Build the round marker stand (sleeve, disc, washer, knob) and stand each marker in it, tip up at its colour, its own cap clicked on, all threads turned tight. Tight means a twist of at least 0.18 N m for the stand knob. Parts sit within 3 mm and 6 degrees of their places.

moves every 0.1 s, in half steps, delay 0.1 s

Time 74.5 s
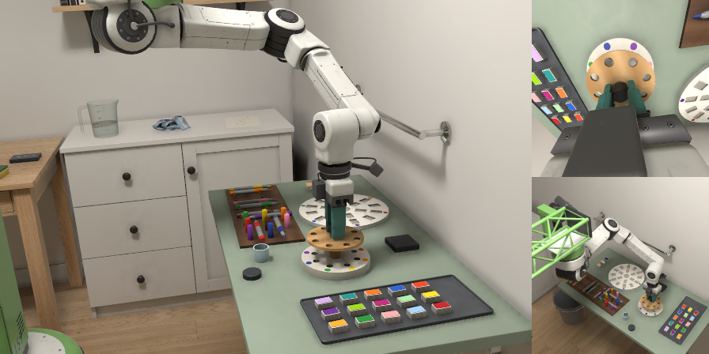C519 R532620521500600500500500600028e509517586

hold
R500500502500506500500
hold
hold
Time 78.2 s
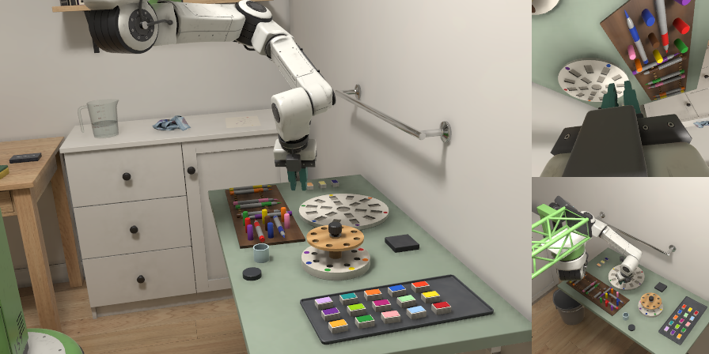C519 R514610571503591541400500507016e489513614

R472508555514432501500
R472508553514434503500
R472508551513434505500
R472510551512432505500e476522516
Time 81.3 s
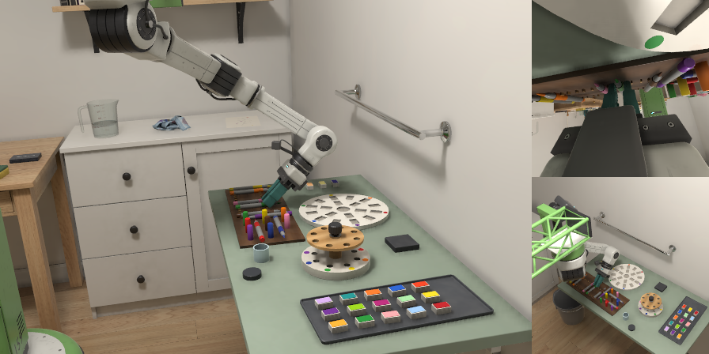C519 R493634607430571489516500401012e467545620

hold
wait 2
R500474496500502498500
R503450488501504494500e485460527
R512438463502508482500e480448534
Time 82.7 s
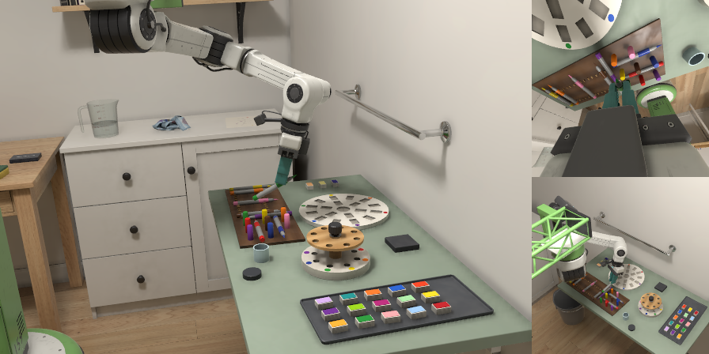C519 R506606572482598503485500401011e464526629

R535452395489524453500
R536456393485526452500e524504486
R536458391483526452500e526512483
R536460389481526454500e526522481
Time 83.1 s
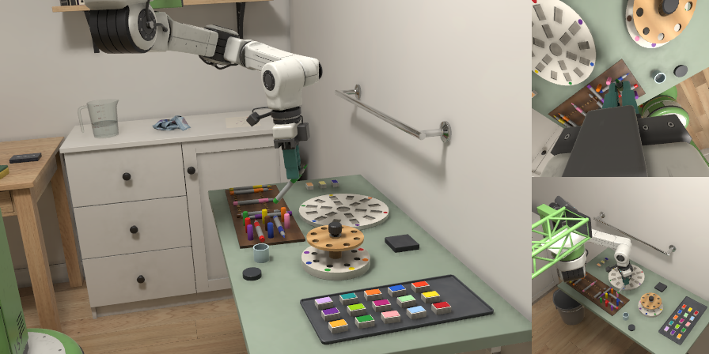C519 R514596549518598494467500406011e470526626

R536464385479526453500e527534475
R535474383475526453500e521546470
R533488385473526455500
R527512402476522463500
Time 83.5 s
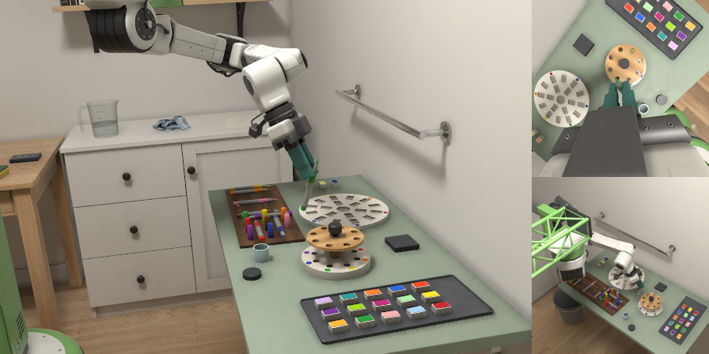C519 R522589524547584473449500414011e475536619

R520534426481516472500
R511546457490510483500
R504546484497504494500
R500532498
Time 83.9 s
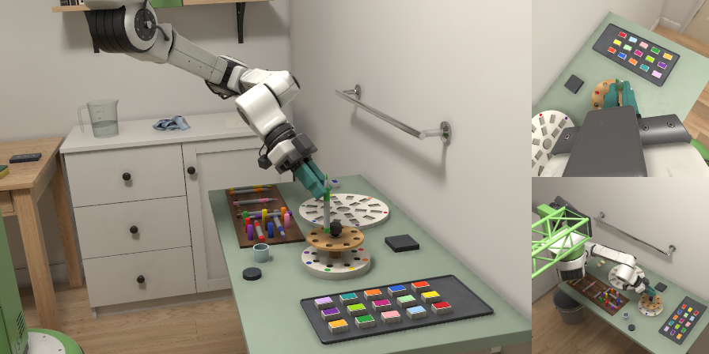C519 R526596510557571458440501420011e472548615

hold
R500502502500500500500
hold
hold
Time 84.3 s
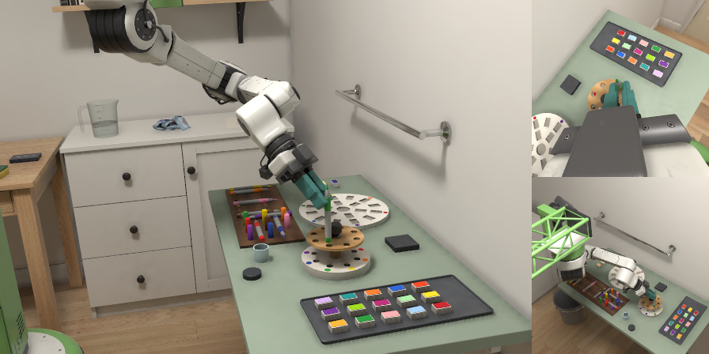C519 R526599510557570458440500420011e471549615

R500506500498500500500e500498500
R500512500
R500528500498500498500
R500544500
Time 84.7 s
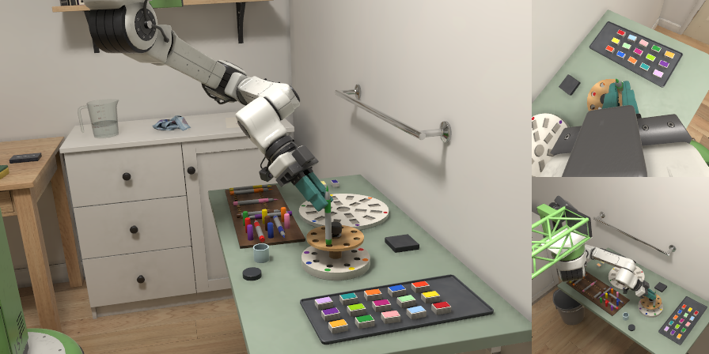C519 R526601510557570457440500420011e470550615

R500554500
R500554500
R500542500
R500528500
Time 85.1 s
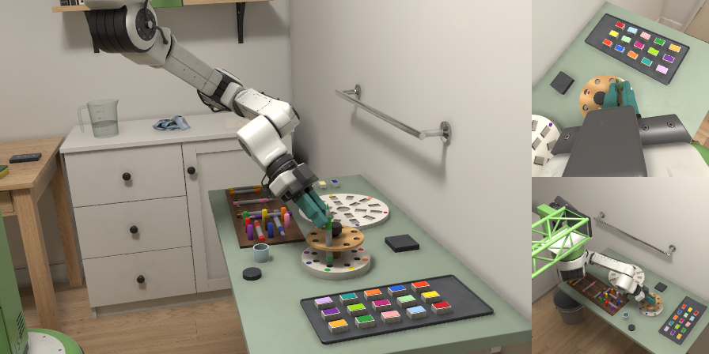C519 R526612510558569457440500420011e467556613

R500514500
hold
hold
R500500500500500500510
R500500500500500500508
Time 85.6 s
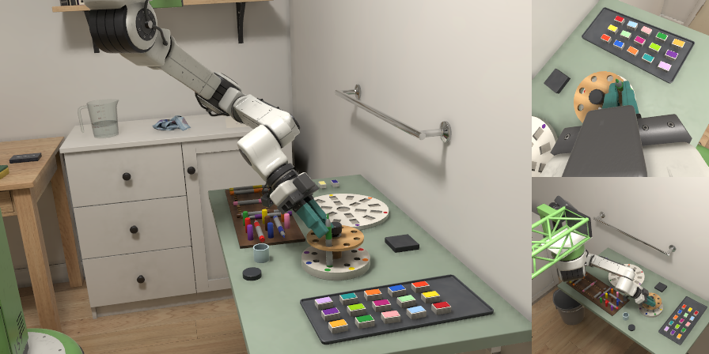C519 R526615510558569457440500420011e467556613

hold
hold
R500494500
R500468500
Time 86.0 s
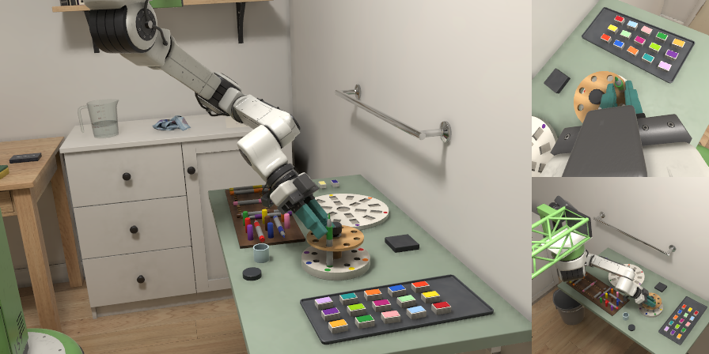C519 R526614510558569457440500420019e467556613

R495442506502498502500e517468512
R478438532507494509500
R461452562512488517504
R444480589515482526500
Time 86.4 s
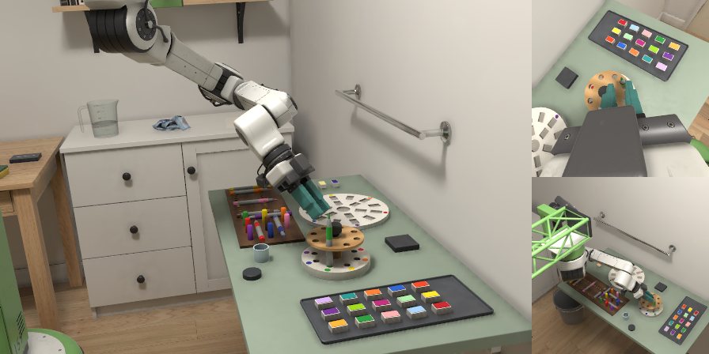C519 R522603517555575463444500417019e467548618

R433508603519478532500
R428524609518478534500e457450544
R426530609518478534500
R426532609516478534500
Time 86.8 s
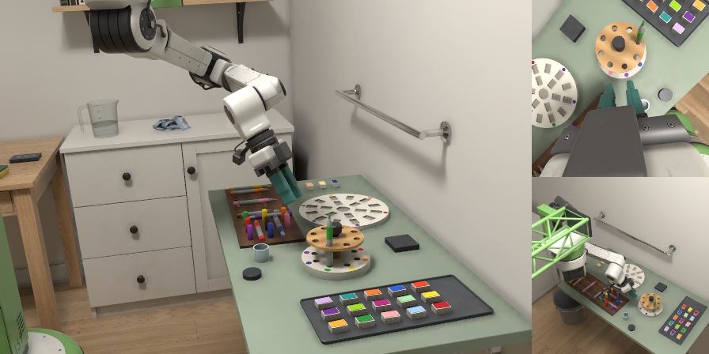C519 R507606539540590481458500409023e458537628

R426534609514478536500
R426538607514478538500
R427540603512478536500
R431544595510480533500e454468519
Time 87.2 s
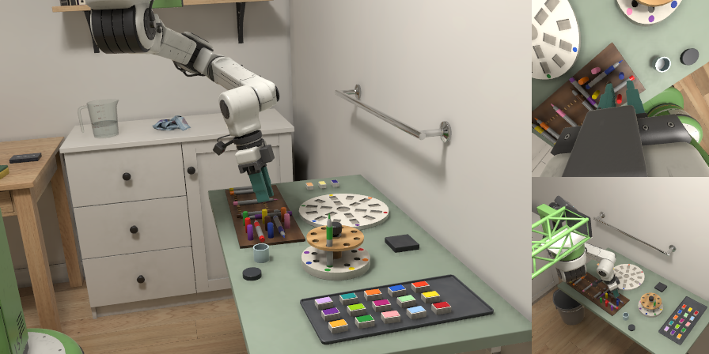C519 R491614562517598495474500404023e445529634

R439544584507484529500e465474510
R457544560506488523500
R474540535502492514500
R488526515501496506500
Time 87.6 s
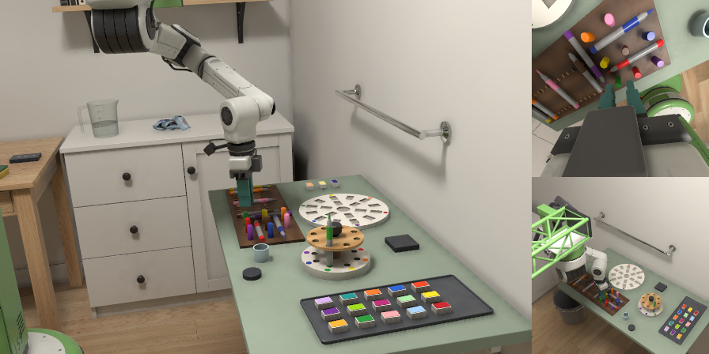C519 R481623575500600500483500402023e439527636

R496508504
hold
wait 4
R500500498
hold
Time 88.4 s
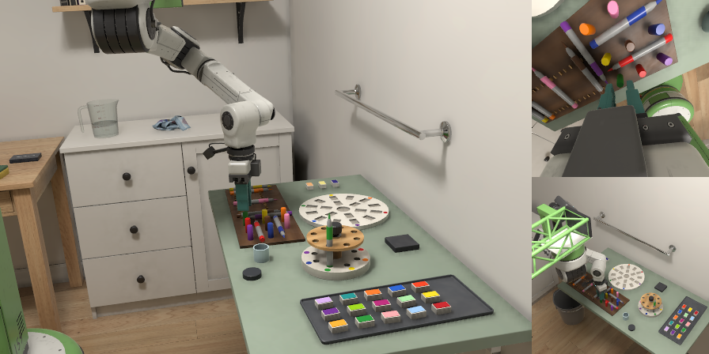C519 R480624576500600500483500401023e439527636

hold
hold
R500514502
R502530502
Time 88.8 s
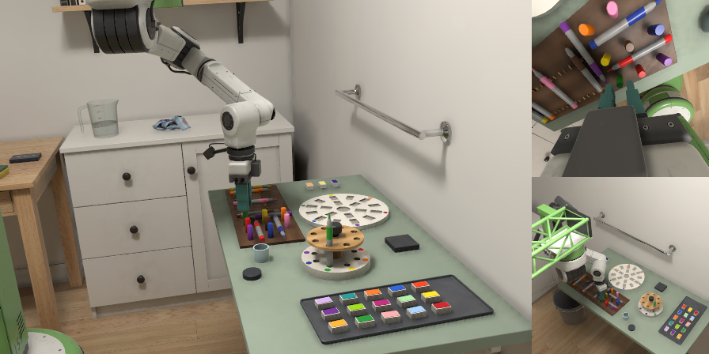C519 R481626576500600500483500401023e439528636

R502536502
R500530500
R498518500
hold
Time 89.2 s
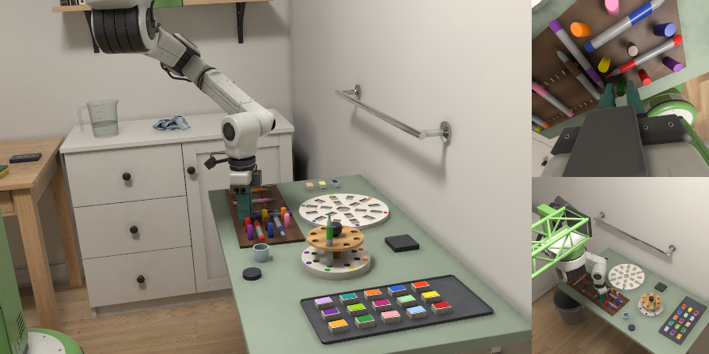C519 R481632576500600500483500401023e439532635

hold
R500498500500500500477
hold
hold
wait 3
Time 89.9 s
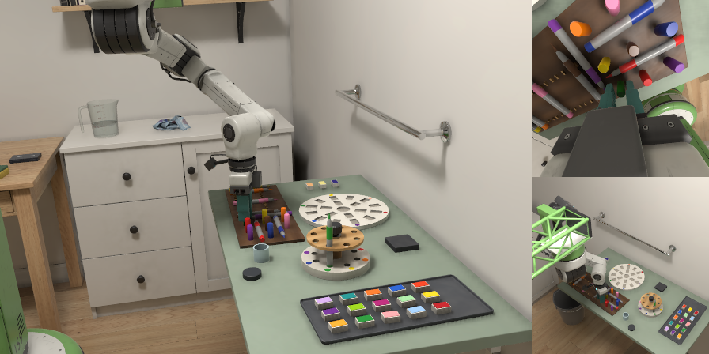C519 R481632576500600500483500401014e439532635

hold
hold
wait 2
R502474496
R507448489
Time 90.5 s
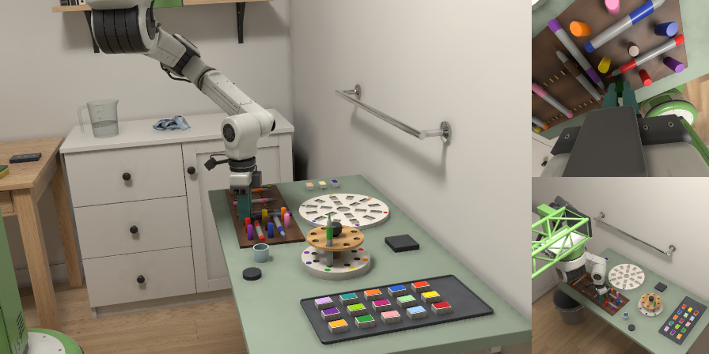C519 R481630576500600500483500401013e439531635

R521434470500496500500
R538430446500494500500
R548434427500492500500e585500479
R553440419500490500500
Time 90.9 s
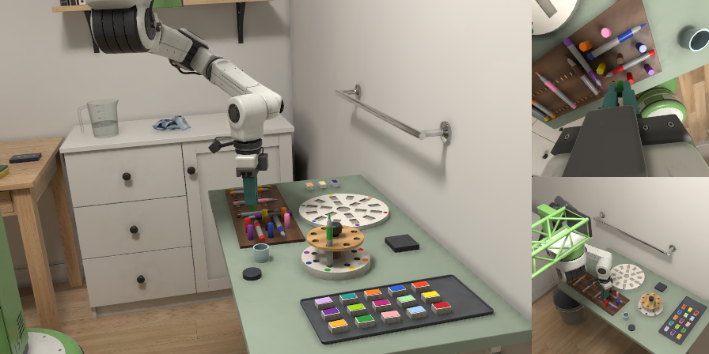C519 R488615565500600500487500401013e450529633

R557448416500490500500
R560452414500490500500
R562456412500490500500e605510439
R562460410500490500500e604504431
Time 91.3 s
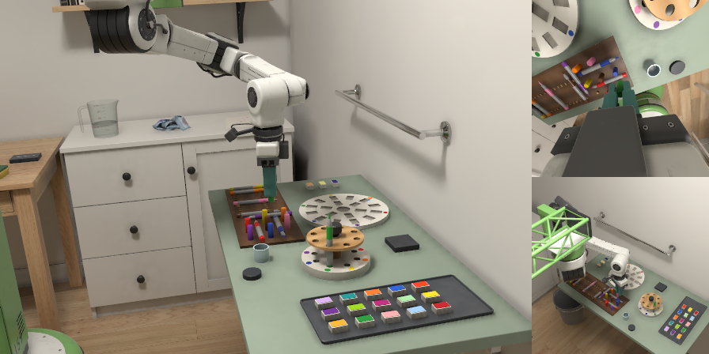C519 R501605547500600500495500400013e472532623

R562462408500490500500e596504428
R562464408500490500500e589502423
R562470408500490498500e581498420
R562474408498490498500e573496417
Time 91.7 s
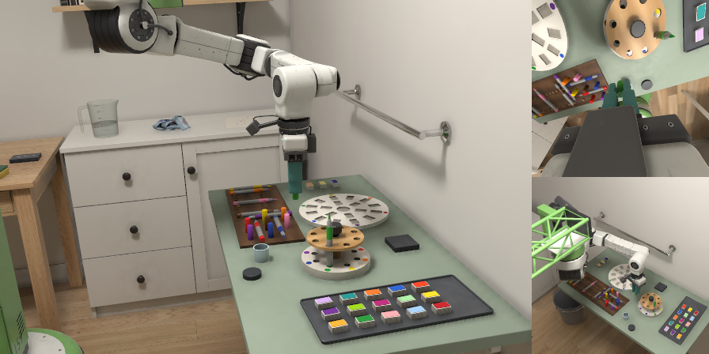C519 R515597527499600501503501400013e492532606

R558480414498492500500
R552488425500492500500
R538506446500494498500
R524520466500496498500
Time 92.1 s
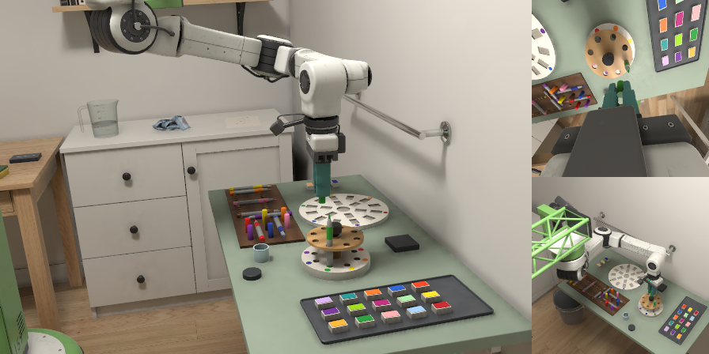C519 R526595511499600501509501400013e503532590

R512516483
hold
hold
hold
hold
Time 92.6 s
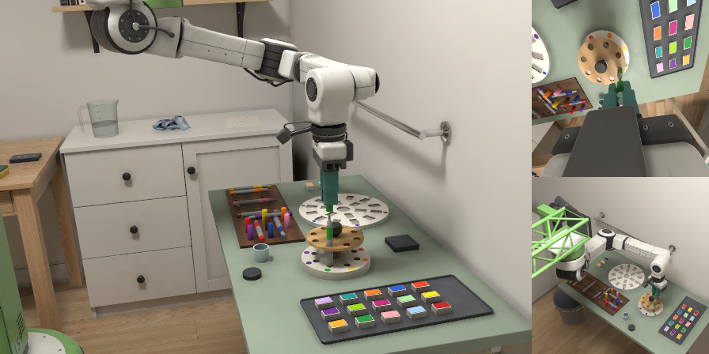C519 R528597509500600501509501400013e504533588

hold
R498500502
hold
hold
R500498500
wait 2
R502504500
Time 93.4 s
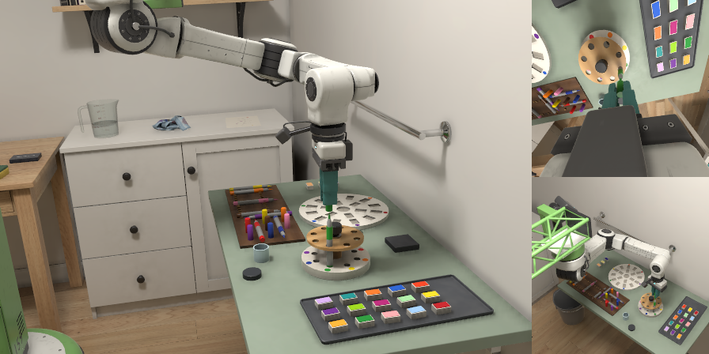C519 R527597509500600500509501400013e504533588

R502510500498500500500
R500524500
R498536500e496512498
R498536500
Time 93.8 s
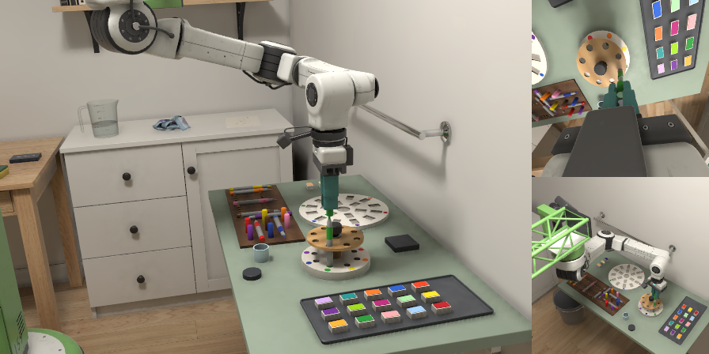C519 R528602509500600500509500400013e503536588

R498528500
R498522500
R500518500
R500514500
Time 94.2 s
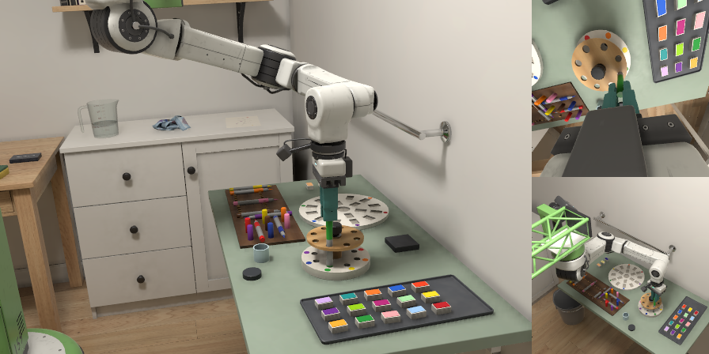C519 R527606509500600500509500400013e503537588

R500514500
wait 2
R500502500
R500490500
R500488500
hold
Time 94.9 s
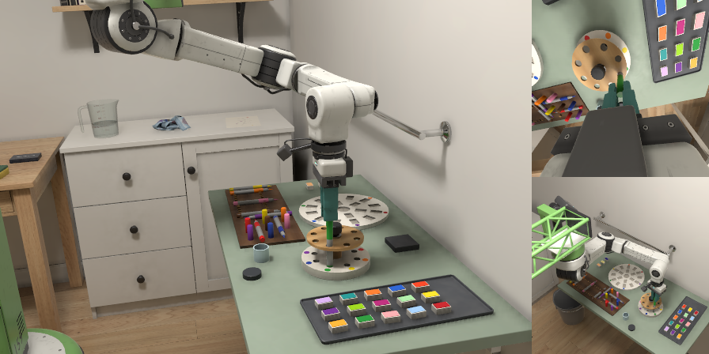C519 R528605509500600500509500400013e503537588

hold
hold
R500504500
R500508500500500500510
R498506500
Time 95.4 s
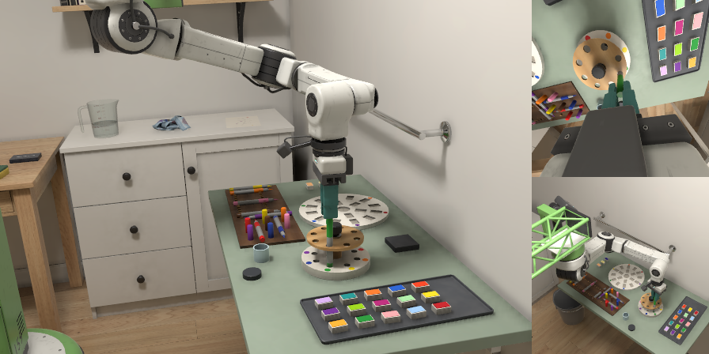C519 R528605509500600500509500400013e503538588

hold
R500500500
hold
hold
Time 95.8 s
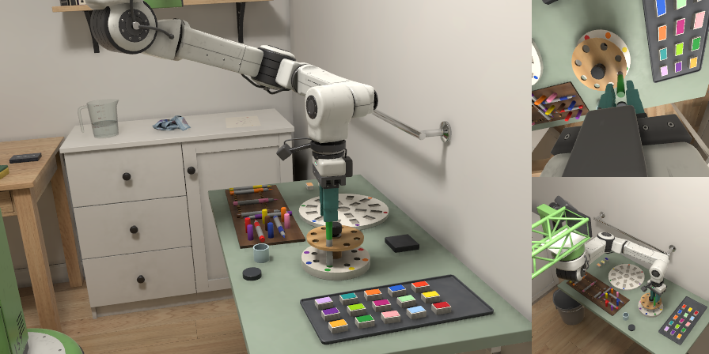C519 R527606509500600500509500400023e503538588

R500494500
R498472502
R497450512500500502500
R487448547499498506500e485470545
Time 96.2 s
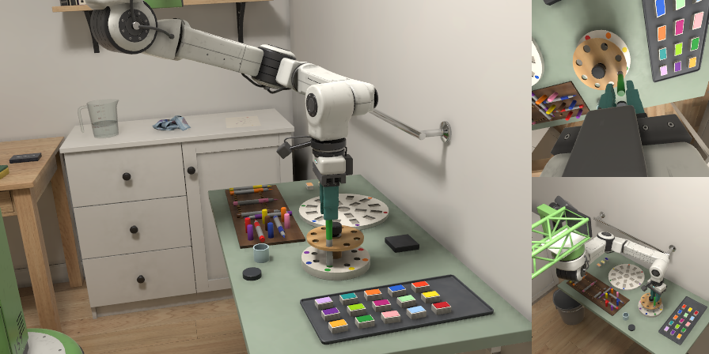C519 R527602510500600500509500400023e503535589

R475460584499498512493e464472573
R468480607499498514500
R468496613498500516500
R465506617500500518500
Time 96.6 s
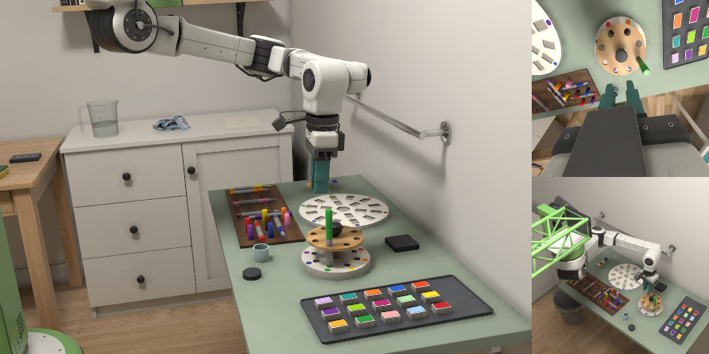C519 R522595528492600498511499401021e491532607

R465510617500498518500e424496574
R466514615498498516500e422492568
R467516615498498516500e423492560
R466520613500498516500
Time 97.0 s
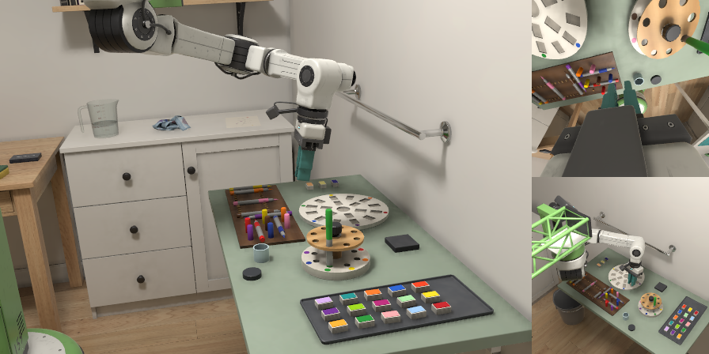C519 R514598553479598497511499401016e474531622

R466522613500498516500
R468522613498500516500
R468524613498500516500e438490532
R468524613500498516500e445488526
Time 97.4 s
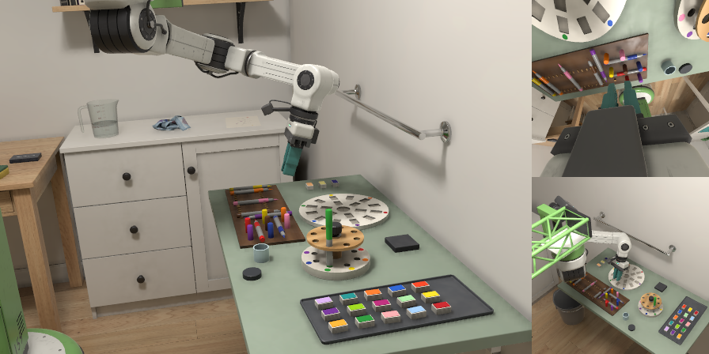C519 R507602578468595495512499401016e459531630

R468526613500498516500e454492519
R468528613498498516500e462496514
R468528611499498514500e469498511
R466530611499500514500e477500508
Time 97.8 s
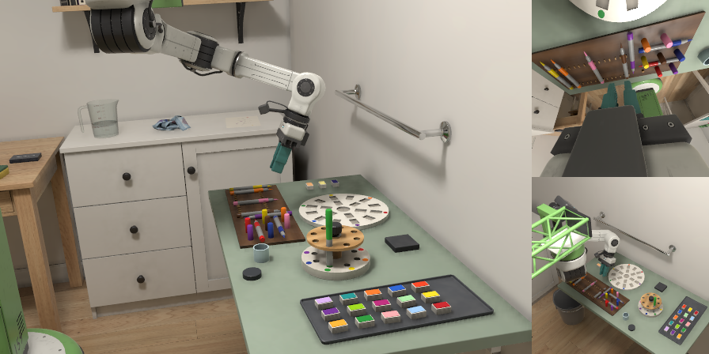C519 R499608603457590493514499401016e450530633

R468532611500500516500e488502503
R468534611500498516500e500508498
R470534607499498514500e507510495
R471536598499500512500e515516492
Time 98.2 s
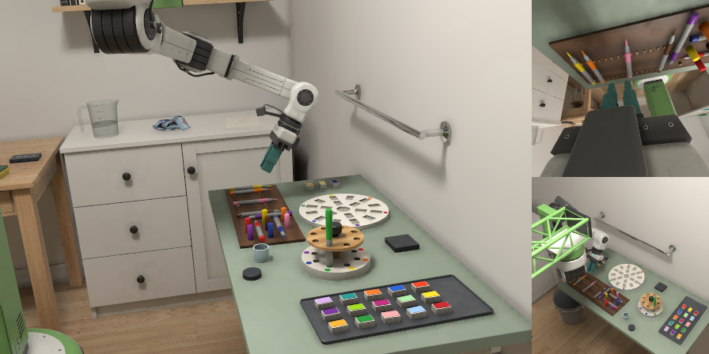C519 R492615627447584491516499401016e449531633

R477536582501500510500e521520488
R483536561501500508500e524520486
R490534537
R496522518500502502500
